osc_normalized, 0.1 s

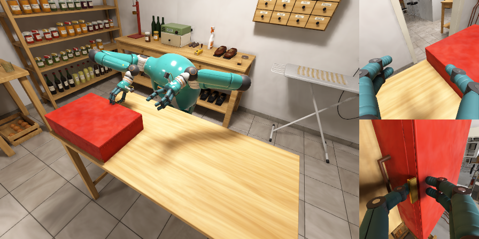R 510 -116 117, 74 -8 -66, 66 -1 75, 22, tips 0 -20 146, 12 19 146, -12 19 147. L 561 231 278, 86 -35 -38, -46 -86 -23, 96, tips 0 57 145, 12 -56 147, -12 -56 147. Base. Camera 1081 647 714, -69 -36 -63, -50 86 5

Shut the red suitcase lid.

[0.000, 0.000, -0.009, 0.000, 0.000, 0.000, 0.68, 0.000, 0.000, 0.000, 0.000, 0.000, 0.000, 0.000, 0.000, 0.000, 0.000, 0.000, 0.000, 0.000, 0.000, 0.000, -0.51, 0.000, 0.000, 0.000, 0.000, 0.000, 0.000, 0.000, 0.000, 0.000, 0.000, 0.000, 0.000]
